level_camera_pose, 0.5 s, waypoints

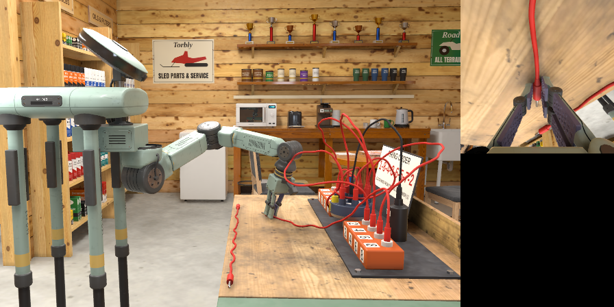R 152 409 1581, -22 95 23, -83 -6 -55, 15. Base. Camera 432, 0 12 99, 100 0 0
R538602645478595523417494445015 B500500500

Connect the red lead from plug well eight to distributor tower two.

R547570647500600496440497420000
